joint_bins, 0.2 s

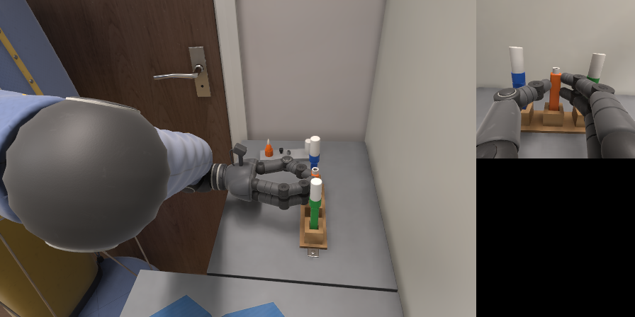R joints 93 10 -129 120 -29 -107 -115, 755 88 100, 99 12 1, 12 -99 1, 14, tips 0 -19 175, 15 17 178, -15 17 177. Torso joints 615. Camera 821 -468 590, -29 74 -60, 95 30 -9

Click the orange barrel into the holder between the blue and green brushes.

127 127 127 127 128 128 130 0 128 128 128 128 128 128 128 128 128 128
